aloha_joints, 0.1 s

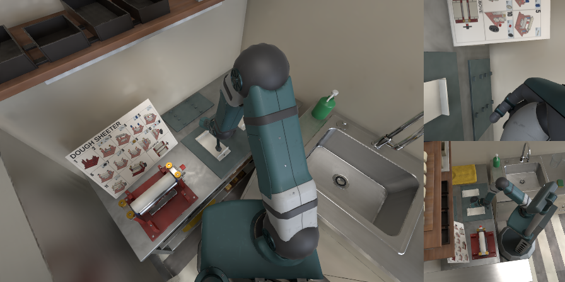R joints -22 40 126 -35 -56, 554 176 189, 54 -32 -78, 45 89 -5, 22, tips 15 21 124, 15 73 125, 6 43 75. Torso joints 830. Base. Camera 8 174 917, 53 1 -85, 1 -100 0
[-0.380, 0.690, 2.204, -0.613, -0.978, 0.23, 0.015, 0.021, 0.124, 0.015, 0.073, 0.125, 0.006, 0.043, 0.075, 0.830, 0.000, 0.000, 0.000]

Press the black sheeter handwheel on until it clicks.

[-0.296, 0.828, 2.214, -0.985, -1.171, 0.23, 0.015, 0.021, 0.124, 0.015, 0.073, 0.125, 0.006, 0.043, 0.074, 0.830, 0.000, 0.000, 0.000]
